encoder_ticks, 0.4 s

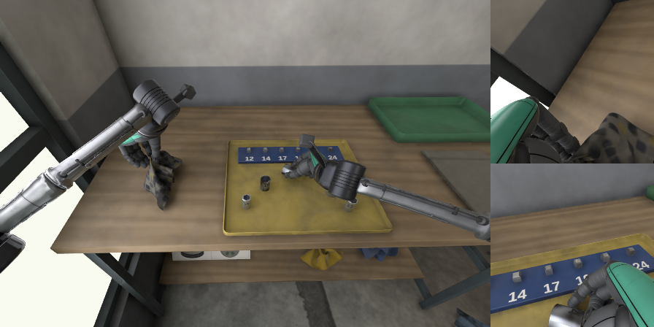R joints 55 54 -73 109 15 -51 119, 565 -138 30, 34 53 -78, 85 -52 2, 15, tips 15 27 124, 15 71 125, 6 44 73, -10 40 65, -21 39 59. L joints 57 33 -50 95 20 -113 92, 554 236 90, 0 0 -100, -50 -87 0, 0, tips 14 -36 125, 19 -51 126, 3 -50 126, -12 -47 122, -28 -49 109. Torso joints 271. Base. Head -1 39. Camera 128 -1 488, 71 -1 -70, -1 -100 0
2673,2663,1215,3292,2221,1471,3405,15,15,27,124,15,71,125,6,44,73,-10,40,65,-21,39,59,2693,2427,1483,3134,2271,760,3094,0,14,-36,125,19,-51,126,3,-50,126,-12,-47,122,-28,-49,109,271,0,0,2048,2041,2492

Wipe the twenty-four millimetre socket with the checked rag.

2787,2634,1146,3295,2285,1369,3189,0,17,44,120,17,55,122,6,44,69,-10,40,61,-20,39,55,2693,2427,1484,3134,2272,760,3094,0,16,-58,118,20,-39,121,4,-44,123,-12,-47,122,-28,-50,109,271,0,0,2048,2040,2490
